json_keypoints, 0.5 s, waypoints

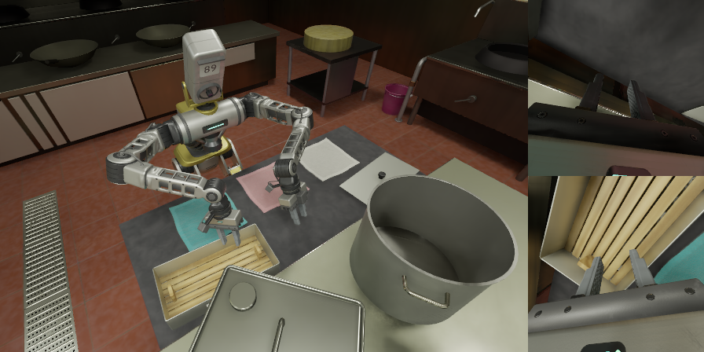R 542 -182 110, 28 1 -96, -74 -64 -22, 41. L 598 74 111, 37 9 -92, -34 94 -4, 38. Base. Camera 1029 -365 892, -61 40 -69, 56 83 -1
{"right": {"points": [508.9, -183.2, 225.3, 564.5, -162.6, 116.6, 519.6, -201.4, 103.3]}, "left": {"points": [553.2, 63.1, 222.3, 587.9, 101.3, 110.2, 607.6, 46.9, 112.8]}, "base": [0.0, 0.0, 0.000]}

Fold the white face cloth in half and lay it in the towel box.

{"right": {"points": [506.2, -69.4, 230.7, 561.7, -47.3, 121.4, 499.3, -65.4, 106.4]}, "left": {"points": [563.2, 153.3, 228.9, 578.2, 198.6, 113.8, 615.9, 143.3, 116.4]}, "base": [-0.5, 0.0, 0.000]}
